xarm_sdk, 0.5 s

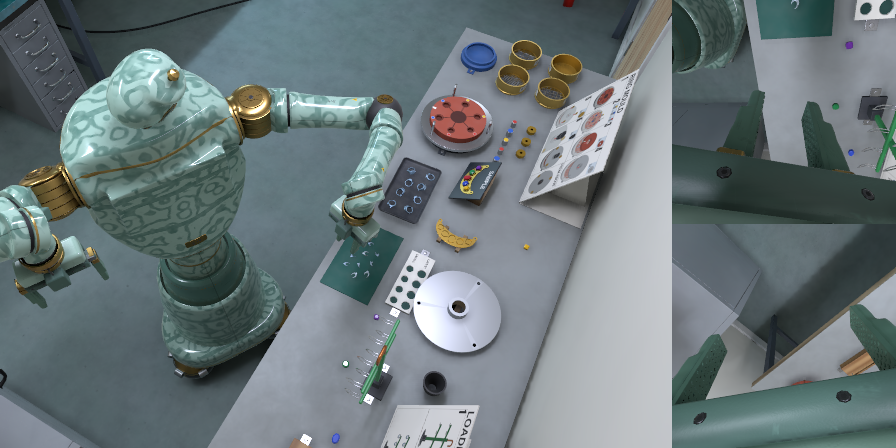R 321 -258 449, 0 0 -100, 0 100 0, 110. L 417 302 286, -5 -11 -99, 96 26 -8, 35. Base. Camera 969 -59 1454, -45 26 -86, 50 87 1
right.set_servo_cartesian([320.6, -258.2, 449.4, 179.9, 0.0, -180.0])
right.set_gripper_position(850)
left.set_servo_cartesian([417.2, 301.5, 285.7, -175.6, 5.5, 105.4])
left.set_gripper_position(269)
base.move(0.0, 0.0, 0.0)

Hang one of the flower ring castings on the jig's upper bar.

right.set_servo_cartesian([320.8, -258.3, 449.1, 180.0, 0.0, -180.0])
left.set_servo_cartesian([379.0, 425.6, 210.4, -175.2, 7.9, 73.6])
base.move(0.1, -0.2, 0.0)
